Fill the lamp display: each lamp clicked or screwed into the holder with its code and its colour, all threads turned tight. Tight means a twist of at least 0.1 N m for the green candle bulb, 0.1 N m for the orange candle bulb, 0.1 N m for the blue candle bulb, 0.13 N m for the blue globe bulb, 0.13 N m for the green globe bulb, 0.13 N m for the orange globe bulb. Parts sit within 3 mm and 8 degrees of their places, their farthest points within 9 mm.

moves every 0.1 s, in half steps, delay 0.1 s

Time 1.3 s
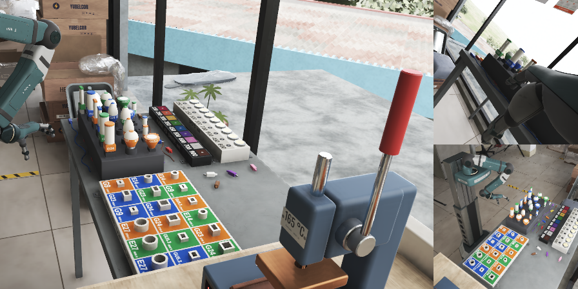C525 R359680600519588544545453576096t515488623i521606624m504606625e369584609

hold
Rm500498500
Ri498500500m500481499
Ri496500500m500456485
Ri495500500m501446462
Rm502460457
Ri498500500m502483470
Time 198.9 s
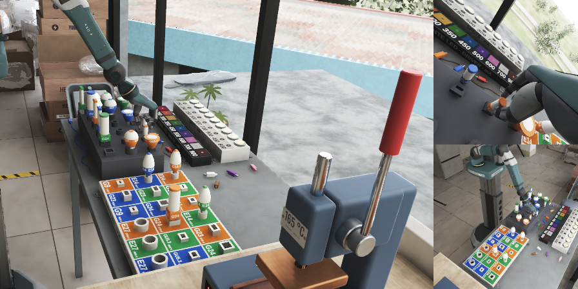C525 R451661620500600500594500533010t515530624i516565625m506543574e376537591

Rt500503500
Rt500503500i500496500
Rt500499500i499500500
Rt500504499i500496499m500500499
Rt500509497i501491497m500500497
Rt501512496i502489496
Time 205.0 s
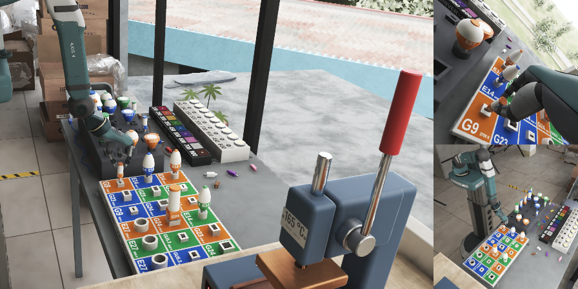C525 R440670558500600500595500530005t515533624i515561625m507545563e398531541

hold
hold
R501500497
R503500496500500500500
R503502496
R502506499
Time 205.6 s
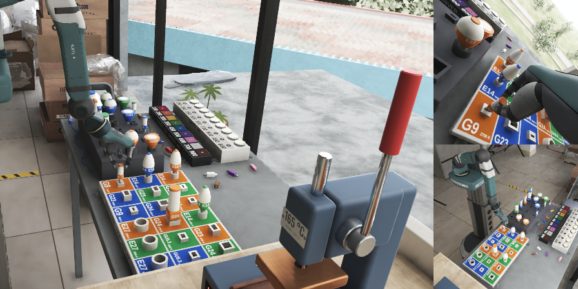C525 R441670558500600500595500530005t515533624i515561625m507545563e398531540

R500508500
R500510500
R500510500
R499510498
R497510499
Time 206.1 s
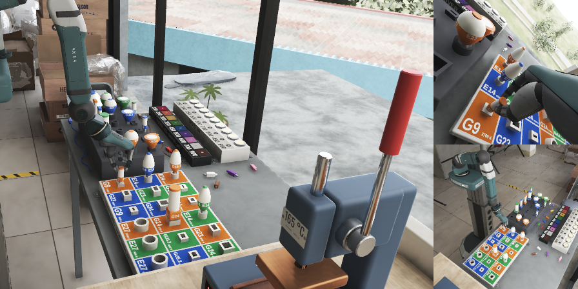C525 R441673558500600500595500530005t515533624i515561625m507545563e399533541

R500510500
R500510500
R499498498
hold
hold
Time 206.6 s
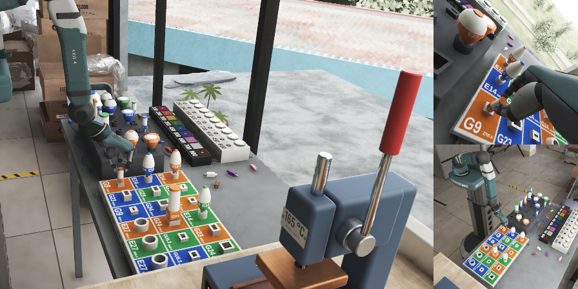C525 R441673558500600500595500530005t516533624i516561625m507545563e399534541

R500498500
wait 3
R500496500
hold
hold
R500498500t501508498i501492498
Rt500503499i500497499
Rt500499500i500501500
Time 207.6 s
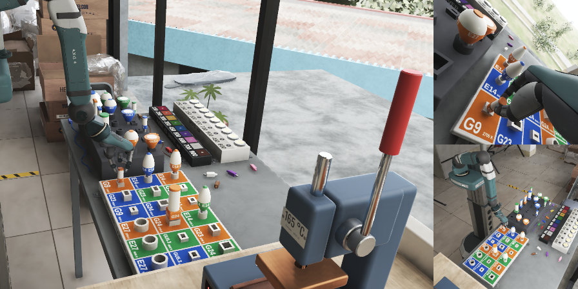C525 R441673558500600500595500530006t515532624i515561625m507545563e399534541

R499492498t500497500i500503500
R499472498t500496500i500505500
R500448500t500483500i500516500m500499505
R501424511500498500500t500478499i500520500m500499504
R499412523500494500500t500484500m500500506
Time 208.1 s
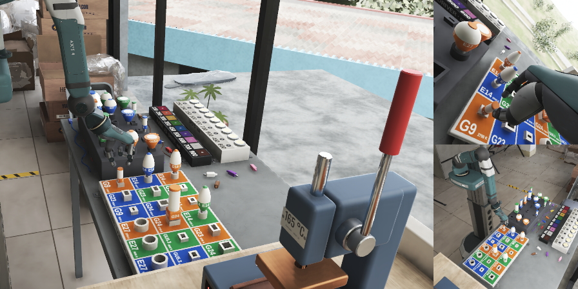C525 R441663559500600500595499531029t515516624i515576626m507544566e395524540

R501422538500492500500t500493500m500500506
R501438555500488500500t500499500m500500506
R504458573500486500500m500500504
R505474591500482500500
R505488603501480502500m500500501
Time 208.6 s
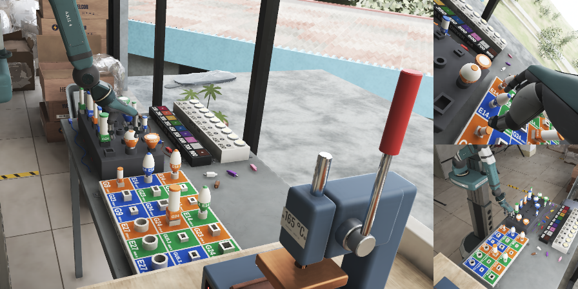C525 R442648575501600500591499542039t515510624i515584625m507544573e386514545

R504496605501482502500
R502498586500486500500
R500498562500490500500
R498500533502494499500
hold
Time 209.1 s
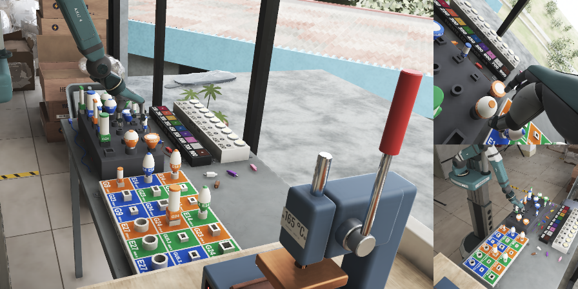C525 R443647594500600500585500552039t515510624i515584625m507544574e384517554

hold
R500500500500500500500
hold
R500502500
R498516501
R499534503
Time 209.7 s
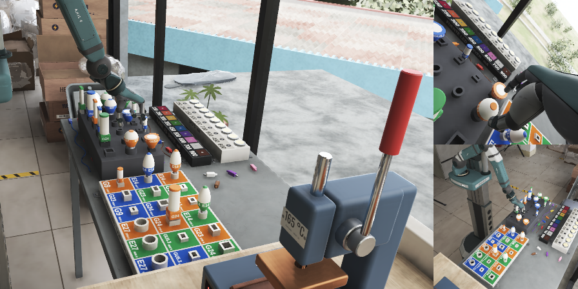C525 R443648594500600500585500553039t515510624i515584625m507544574e384517554

R501546502
R500550500
R499542498
R499528498500500500500
R499514498
